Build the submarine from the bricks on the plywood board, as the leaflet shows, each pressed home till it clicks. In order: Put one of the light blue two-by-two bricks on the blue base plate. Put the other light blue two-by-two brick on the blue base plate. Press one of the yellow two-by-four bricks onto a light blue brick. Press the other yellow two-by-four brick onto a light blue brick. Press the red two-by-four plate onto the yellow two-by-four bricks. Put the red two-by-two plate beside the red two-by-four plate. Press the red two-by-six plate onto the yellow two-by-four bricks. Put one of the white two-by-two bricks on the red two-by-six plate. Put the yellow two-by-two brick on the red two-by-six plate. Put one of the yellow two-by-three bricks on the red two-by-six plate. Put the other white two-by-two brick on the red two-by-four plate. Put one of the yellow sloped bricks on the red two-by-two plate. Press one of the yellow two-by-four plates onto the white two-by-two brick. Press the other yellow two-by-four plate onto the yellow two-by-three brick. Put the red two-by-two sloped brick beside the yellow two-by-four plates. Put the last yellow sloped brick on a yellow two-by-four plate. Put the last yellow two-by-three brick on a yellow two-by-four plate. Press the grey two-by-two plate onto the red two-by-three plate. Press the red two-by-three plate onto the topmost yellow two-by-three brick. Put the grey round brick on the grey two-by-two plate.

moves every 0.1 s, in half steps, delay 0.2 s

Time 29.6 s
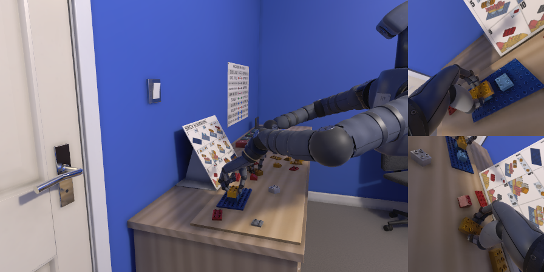C510 R559602577500600500415500447025t514526624i522566626m507566625r490543556l478542551e649534621 L524594497499600500595501468025t516474624i525434625m508433625r490457556l478458551e571536411

L499516502
L500526500
L500524500
hold
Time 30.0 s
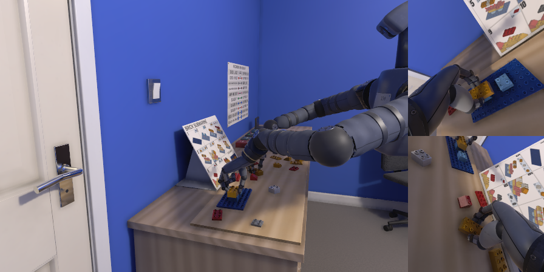C510 R559602577500600500415500447025t514526624i522566626m507566625r490543556l478542551e649533621 L524595497499600500595501468025t516474624i525434625m508434625r490457556l478458551e572537412

hold
R493476492 L500510500t501479494i498509498m499510497
R487452477501502498500 L500500500t500499500i500500501m500501500
R473448445501518498500 L500498500t500502500i500499500m500499500
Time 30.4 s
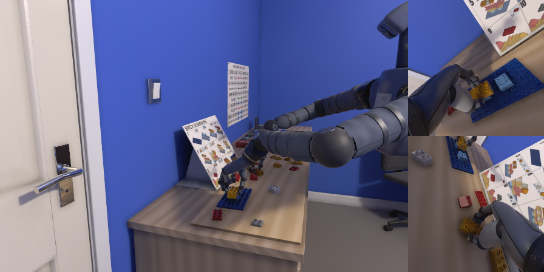C510 R559601577500600500415500447025t514526624i522566626m507566625r490543556l478542551e649533621 L524596497499600500595501468025t516474624i525434625m508434625r490457556l478458551e572537411

R460458413498536499500 L501494498t500502500i500498500m500498500
R451466395500546500500 L505476487t500503499i500496499m500496499
R450474390500550500500 L508456468t500508500i500492500m500492500r500501502l500501501
R451478388500552500500e398528432 L513458432t500509500i500491500m499491500r501504503l501502505e517468434
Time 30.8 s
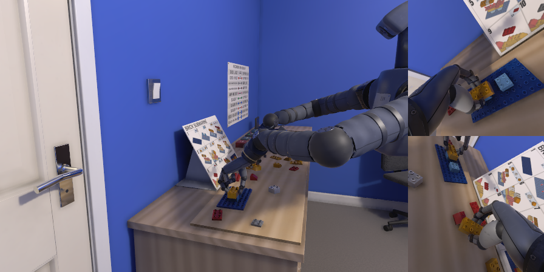C510 R553591563501600500407500463025t514526624i522566626m507566625r490543556l478542551e638535616 L525594496500600500595500468030t516477625i525431625m508431625r490457556l478458551e572536410

R451480388502550501500e395524417 L520470398t499506500i499494500m499494500r500501505l500501504e533468404
R451480388502550501500e394520401 L525480380t499501500m499498500r500501504l501502504e550474393
R451484388500550500500e400516386 L526486378r500498505l501501505e562478395
R452488391500546500500e410510375 L527490381r500501505l501501504e569476403
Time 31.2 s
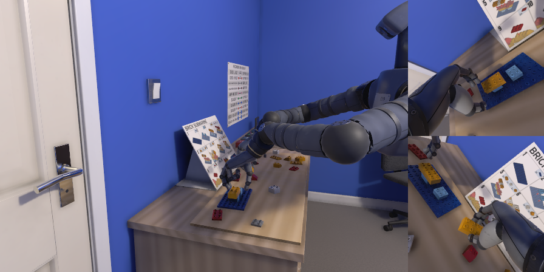C510 R542586539500600500400500499025t514526624i522566626m507567625r490543556l478542551e615540599 L528587480499600500595501468047t515485624i524423625m507423625r490459560l478460555e579530391

R457496398500540500500e425508377 L525492389r500501504e573474414
R470514425502526501500t505538484e456508409 L521494409l500500501
R482526457 L515496433r500500501
R491522484 L509498466
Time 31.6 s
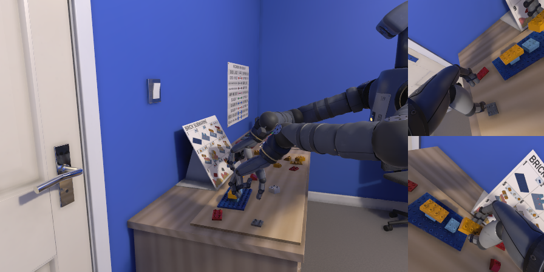C510 R532584516501600499405501531025t514526624i522566626m507567625r490543556l478542551e600542574 L533584454499600500595501468046t515484624i524423625m507423625r490460565l479461559e594524372

hold
hold
hold
R502510501
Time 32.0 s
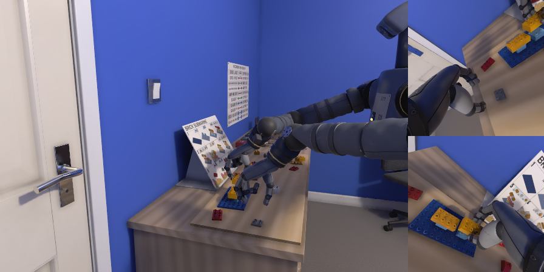C510 R530588513500600500406500533025t515526624i522566626m507566625r490543556l478542551e599543571 L535584448500600500595500468046t515484624i524423625m507423625r490460566l479461559e597523369

R505518503
R504524502
R502524501
R500520500
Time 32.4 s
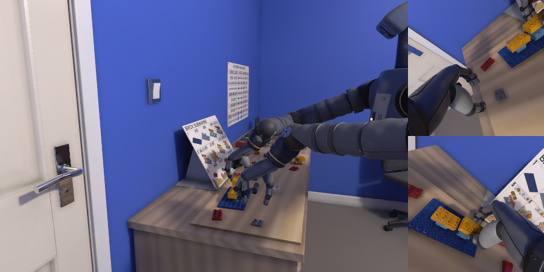C510 R530591513500600500406500533025t515526624i522566626m507566625r490543556l478542551e600545572 L535584448500600500595500468046t515484624i524423625m507423625r490460566l479461559e597523369

R499514497
R499508493
R499504493
R503502495
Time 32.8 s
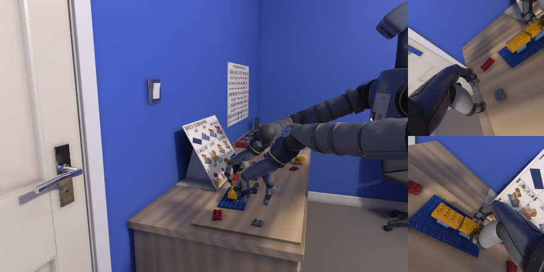C510 R530595513500600500406500533025t515526624i522566626m507566625r490543556l478542551e600547571 L535584448500600500595500468046t515484624i524423625m507423625r490460566l479461559e597523369

hold
R498502499
R495502502
hold
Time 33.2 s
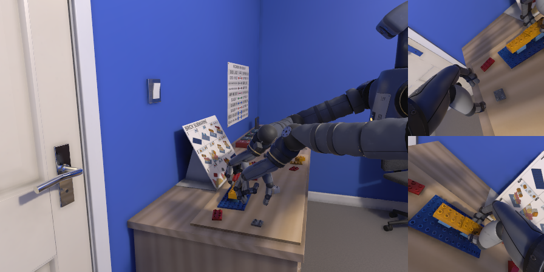C510 R530595512500600500406500533025t515526624i522566626m507566625r490543556l478542551e600547570 L535584448500600500595500468046t515484624i524423625m507423625r490460566l479461559e597523369

R500504500
R502514501
R502524501
R502524501
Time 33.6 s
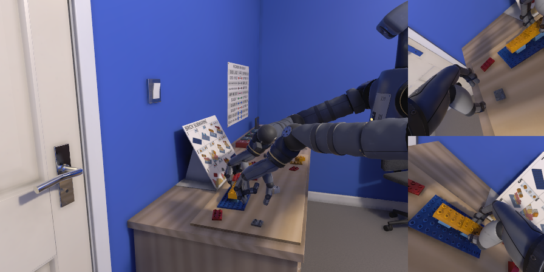C510 R530595512500600500406500533025t515526624i522566626m507566625r490543556l478542551e601547570 L535584448500600500595500468046t515484624i524423625m507423625r490460566l479461559e597523369

hold
R502520501
hold
hold
Lt500503500i499496501m499504499
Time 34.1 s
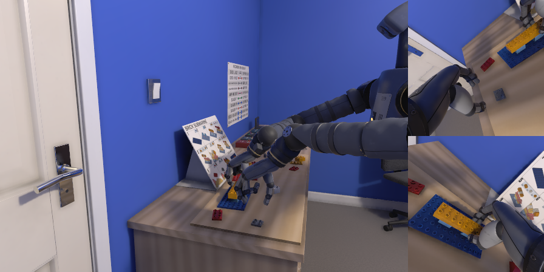C510 R530596512499600500406499533025t515526624i522566626m507566625r490543556l478542551e601548570 L535584448500600500595500468046t515484624i524423625m507423625r490460566l479461559e597523369

Lt500511501i497486502m498520488
Lt500521500i495477500m499528472
Lt500524499i494478498m500528457
Lt500519498i494485497m502514463
Lm501506481
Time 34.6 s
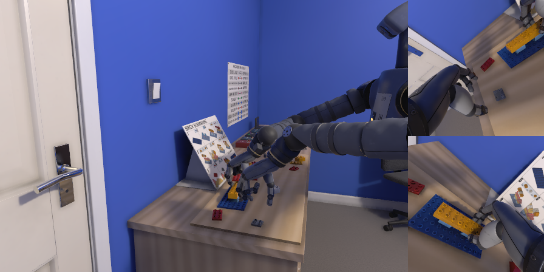C510 R530596512499600500406499533025t515526624i522566626m507566625r490543556l478542551e601548570 L535584448500600500595500468061t515502625i519401626m505451598r490460566l479461559e597523369

Lm500502493
Lm500500496
R502518501t502529490i499484495m499486495 Lt500491501i500504501
R502508501t501510498i500495499m500495499 Lt500484501i500511501
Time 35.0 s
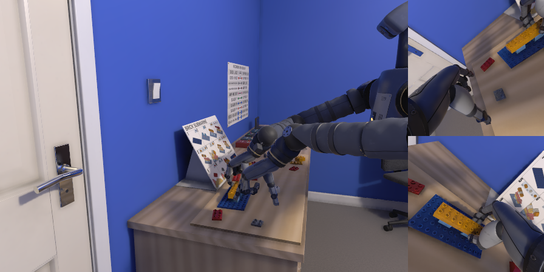C510 R530596512499600500406499533025t515526624i522566626m507566625r490543556l478542551e601548570 L535584448500600500595500468071t515512623i515394624m506457576r490460566l479461559e597523369

R502500501t500499500i500501500m500501500 Lt500484498i500511501
R500498500t500498500i499502500m500502500 Lt500487493i500514495
R501494503t500497500i499503500m500503500 L496500503500498500500t500489488i500513488
R505474516t500497500i499504500m500504500 L480508517500496500500t500497495i500509491
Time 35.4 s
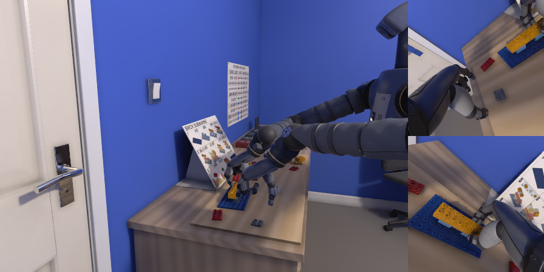C510 R530596512500600500406500533029t515524625i523568626m507568625r490543556l478542551e601547570 L535584448500600500595500468047t515494622i515408624m506456574r490460566l479461559e597523369

R508456536500502500500t500491500i500510500m500510500r500500503l501498502e504476539 L460520533500494500500t500497493i500504492
R516460572498514499500t500493500i501508500m500508500r500499504l501497503e517478559 L437534550500486500500t500497497i500502499
R525474606498526499500m500505500r500498507l501498506e532490571 L422542563500480500500t500490496i500508499m500500498r500500499l500499499
R530486622500532500500t500499500r500499504l500499505e543496577 L417546567500476500500t500496498i500503500m500501500r500500501l500499500
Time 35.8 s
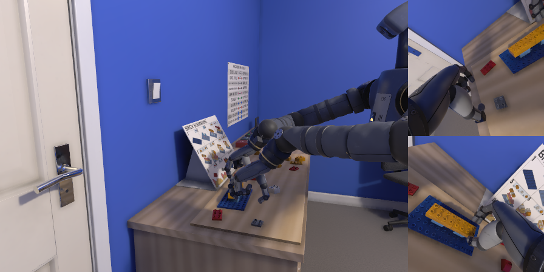C510 R532588520500600500407500537045t515517625i522576626m507577625r490542558l479540553e602544578 L527588454500600500596500474036t515488613i515418614m506456574r490460566l479461559e589527377

R531492625500534500500r500500504e546496572 L423548564499478502500t501493498i501507498m500500498r500500498l500499499
R529494624501534498500r500500502l500500502e549496566 L444548545499484502500t501490498i502510497m500500497r500500497l501500497
R530494622501534498500r500500502l500500502e550492563 L467542523499492502500t501489498i502511497m500500497r500500497l501499497
R530494622501534498500r500500502e552490559 L486526509t499507500i499493500m500500502r500500502l500501502
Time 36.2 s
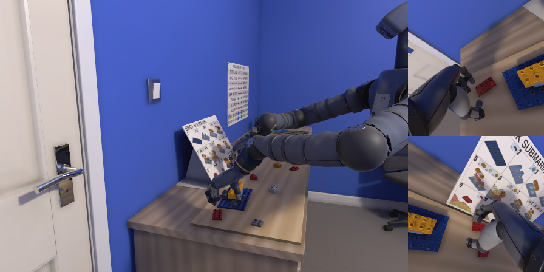C510 R538586547500600499419500559047t515516625i523578626m507578625r490541563l478539558e612543594 L511598467501600500599499488023t516479610i516427612m506456572r490460564l478460558e577534396

R530494622500534500500r500500502e552488555 L496508503501498503500t500507497i499493496r500500502l500500502
R530496622500532500500r500499501e554486551 Lt499512500i498489499r500500502
R529494617501528498500r500499501e553486546 Lt500506500r500500501l500500501
R524494596501518498500e546486538
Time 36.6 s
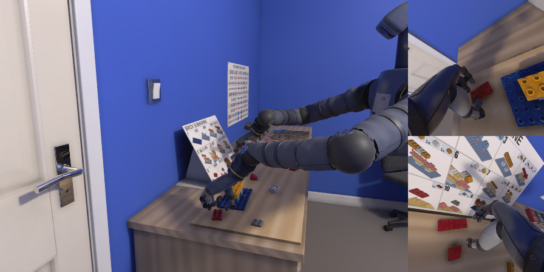C510 R545585574500600499436500577047t515516625i523578626m507578625r490541566l478539559e624541606 L509602468500600500600500490028t515483608i516423609m506456574r490460565l479461559e576536399

R518496568e537488529
R508498536e521492516
hold
R500500500
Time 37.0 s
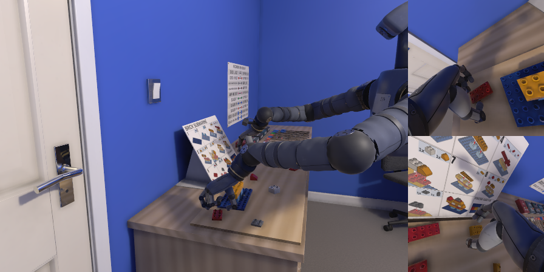C510 R549584590500600499443501582047t515516625i523578626m507578625r490540566l478539559e632538613 L509602469500600500600500490033t515487609i515420610m506456574r490460566l478461559e576536399

hold
hold
Rt500498500i500504500m499495498
Rt500489501i497513501m498479487
Rt500479500i495520500m499471472
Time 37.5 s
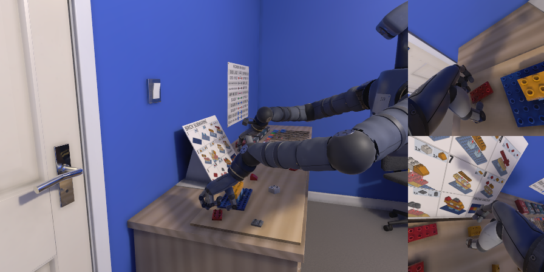C510 R549584590500600500443501582047t515516625i523578626m507578625r490540566l478539559e632538613 L509602468500600500600500490033t515487609i515420610m506456574r490460566l478461559e576536399

Rt501476498i494520498m500472458
Rt501482498i495516497m502486463
Rm501495481
Rt500496499i498504499m500498493
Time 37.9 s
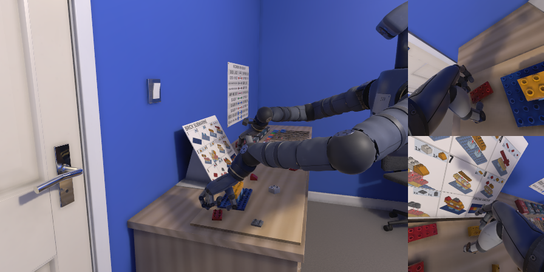C510 R549584590500600500443501582063t515494624i518599625m506545590r490540566l478539559e632538613 L509602468500600500600500490033t515487609i515420610m506456574r490460566l478461559e576536399

Rm500500496
R503502504t499508501i499496501 L500502500
R511510522t500515501i500489502 L498516499
R522520548t500516499i500489501 L496530500
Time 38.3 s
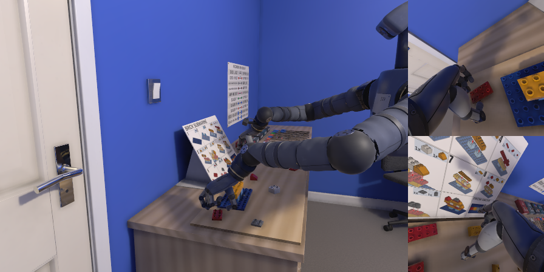C510 R549584590500600500443501582071t515488623i515606624m506543575r490540566l478539559e632538613 L509602468500600500600500490033t515487609i515420610m506456574r490460566l478461559e576536399

R535532575t500512494i500486496 L497528501
R543542590t500511487i500489491 L499518502
R545546594t500504494i500489487
R544548589t500503494i500496492e562484524
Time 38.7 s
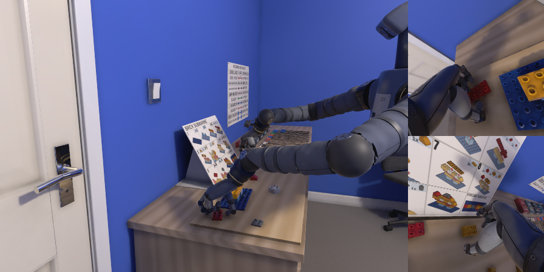C510 R555590602501600500443501582045t515506621i515589624m506544574r490540566l478539559e644537618 L508607468500600500600500490033t515487609i515420610m506456574r490460566l478461559e577539400

R532550564t500502496i500497495
R517544536t500507494i500498502r500500499
R508526515t500502496i500498497r499500500
R502508505t500503499i500497499 Li500500501
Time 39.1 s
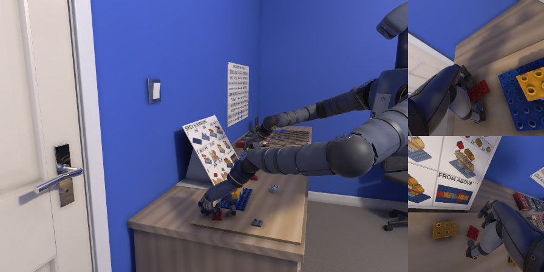C510 R563600618500600499443501582036t515512612i515581613m506544574r490540566l478539559e653536621 L508607469500600500600500490033t515487609i515420610m506456574r490460566l478461559e577539400

Rt500505500i501493497m500500497r500500498l501501498
Rt500499500i500501499m500499500r501500500l501500500
Rm500500501 Lt501496498i501504498
Rm500500502 L501506498t501495497
